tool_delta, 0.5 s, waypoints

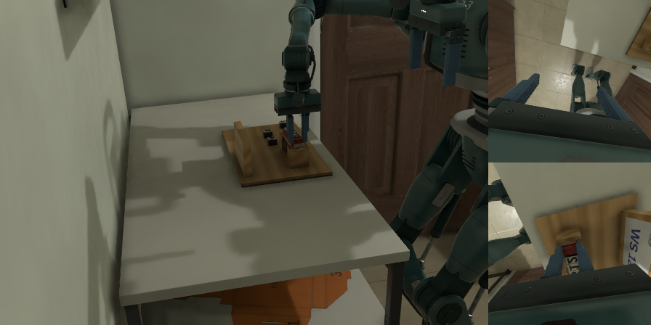R 109 525 1253, 0 100 0, -98 0 -17, 25. L 325 270 930, 0 100 0, -20 0 98, 110. Base. Camera 618, -3 42 90, 100 6 0

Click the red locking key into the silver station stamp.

R500500504500500500513 L500500500 B500500500
